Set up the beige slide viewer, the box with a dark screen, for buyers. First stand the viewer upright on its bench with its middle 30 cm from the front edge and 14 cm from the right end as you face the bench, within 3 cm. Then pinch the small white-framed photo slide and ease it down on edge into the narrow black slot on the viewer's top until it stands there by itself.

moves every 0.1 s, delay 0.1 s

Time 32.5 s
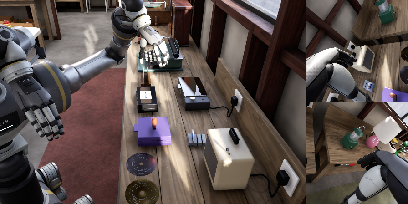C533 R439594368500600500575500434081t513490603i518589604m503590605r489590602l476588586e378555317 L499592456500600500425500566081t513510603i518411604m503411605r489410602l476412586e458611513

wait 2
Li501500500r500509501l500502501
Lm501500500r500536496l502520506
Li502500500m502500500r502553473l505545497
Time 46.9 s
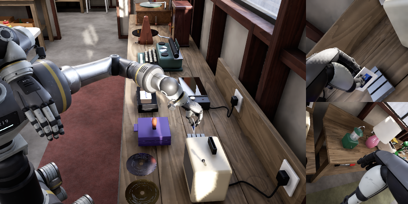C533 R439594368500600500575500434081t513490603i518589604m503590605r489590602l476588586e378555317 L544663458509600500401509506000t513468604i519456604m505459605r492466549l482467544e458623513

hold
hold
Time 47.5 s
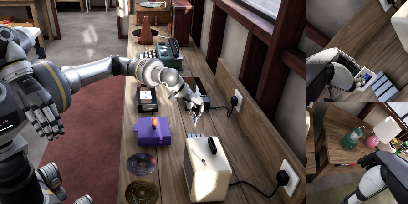C533 R439594368500600500575500434081t513490603i518589604m503590605r489590602l476588586e378555317 L545649458509600500401509506000t513468604i519456604m505459605r491465547l482465543e459623512

L502451488501500501500
L503456478
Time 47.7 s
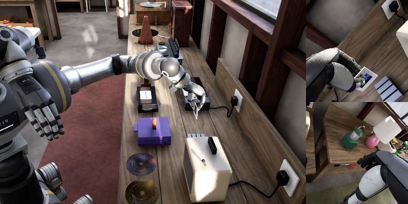C533 R439594368500600500575500434081t513490603i518589604m503590605r489590602l476588586e378555317 L545638456508600500401508506000t513468604i519456604m505459605r491465547l482465543e462620510

L505467466501501500500
L507480456
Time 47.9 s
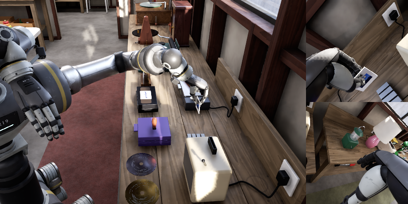C533 R439594368500600500575500434081t513490603i518589604m503590605r489590602l476588586e378555317 L546630449508600501401508507000t513468604i519456604m505459605r491465547l482465543e468615506

L508492450501500500500
L508499448
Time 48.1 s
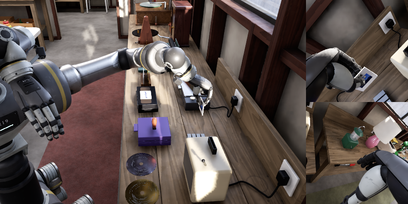C533 R439594368500600500575500434081t513490603i518589604m503590605r489590602l476588586e378555317 L548628438508600502401508507000t513468604i519456604m505459605r491465547l482465543e474608500

L507501448e523478468
L507501449e523482465
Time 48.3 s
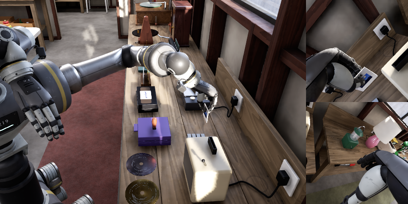C533 R439594368500600500575500434081t513490603i518589604m503590605r489590602l476588586e378555317 L549628427508600502401508507000t513468604i519456604m505459605r491465547l482465543e479603493

L507503453
L506504461500501500500
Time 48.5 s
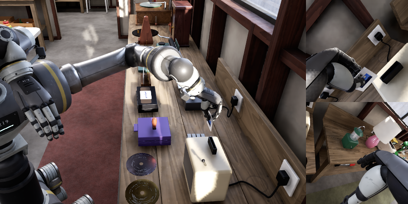C533 R439594368500600500575500434081t513490603i518589604m503590605r489590602l476588586e378556317 L551629416508600502401508507000t513468604i519456604m505459605r491465547l482465543e483600485

L504509474
L502514486500500500500t499492498r500499499l500499500
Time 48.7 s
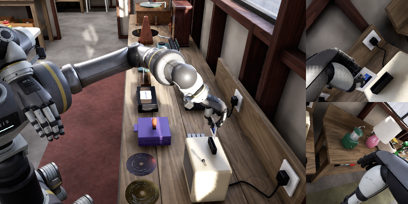C533 R439594368500600500575500434081t513490603i518589604m503590605r489590602l476588586e378556317 L552631410508600502401508507000t513468604i519456604m505459605r491465547l482465543e486598480

L501510495
hold
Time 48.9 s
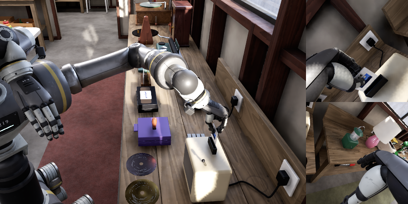C533 R439594368500600500575500434081t513490603i518589604m503590605r489590602l476588586e378556317 L552633408508600502401508507000t513468604i519456604m505458605r491464547l481465543e486598479

hold
hold
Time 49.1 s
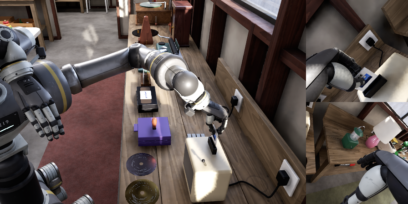C533 R439594368500600500575500434081t513490603i518589604m503590605r489590602l476588586e378556317 L552633408508600502401508507000t512468604i519456604m505458605r491464547l481465543e486598479

L500500500
L500501500
L499503500
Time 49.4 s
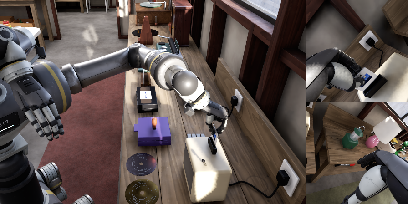C533 R439594368500600500575500434081t513490603i518589604m503590605r489590602l476588586e378556317 L552633408508600502401508507000t512468604i519456604m505458605r491464547l481465543e486598479

L499505501500500501500
L500506501
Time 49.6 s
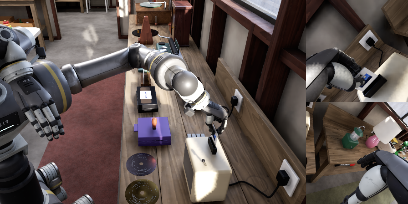C533 R439594368500600500575500434081t513490603i518589604m503590605r489590602l476588586e378556317 L552634408508600502401508507000t512468604i519456604m505458605r491464547l481465543e486598479

L500505500
L500506500
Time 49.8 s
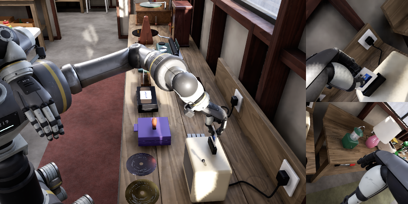C533 R439594368500600500575500434081t513490603i518589604m503590605r489590602l476588586e378556317 L552635409507600502400507507000t512468604i519456604m505458605r491464547l481465543e486599479

L500507500
L500509500
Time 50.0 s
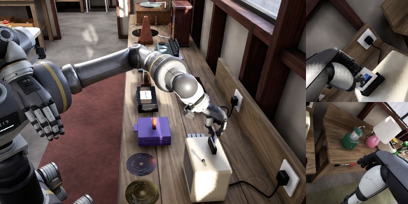C533 R439594368500600500575500434081t513490603i518589604m503590605r489590602l476588586e378556317 L552637408507600502400507507000t512468604i519456604m505458605r491464547l481465543e486599479

L500509500
L500509500
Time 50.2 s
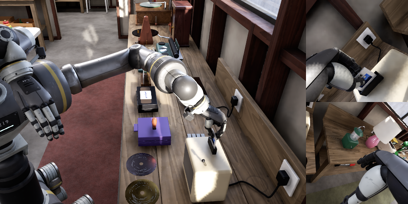C533 R439594368500600500575500434081t513490603i518589604m503590605r489590602l476588586e378556317 L552639408507600502401507507000t512468604i519456604m505458605r491464547l481465543e486599479

L500507500
L500504500
